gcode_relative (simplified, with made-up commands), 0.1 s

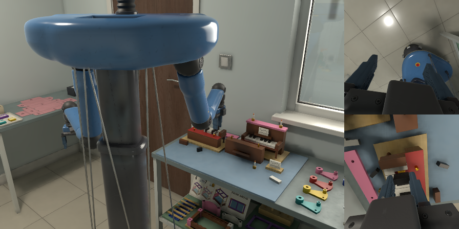R 564 -332 864, 0 -1 -100, -87 50 0, 31. L 310 440 809, 0 0 -100, 30 -95 0, 94. Base. Camera -1043 -350 1563, 92 16 -37, 17 -99 -1

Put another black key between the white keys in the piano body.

T1 G91 G1 X0.2 Y0.3 Z-3.2 A0.0 B0.0 C0.0 S24.4
